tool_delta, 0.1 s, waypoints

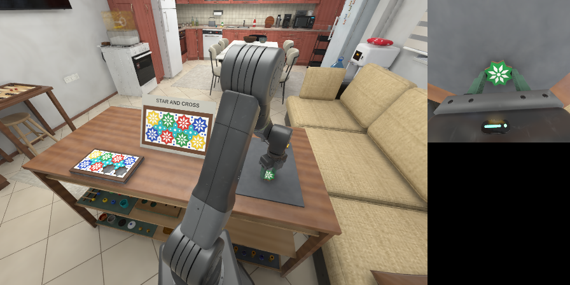R 256 606 494, 0 100 0, 91 0 42, 58. Base. Camera 633, 0 64 77, 100 0 0

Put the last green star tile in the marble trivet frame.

R501500487500500500490 B500500500
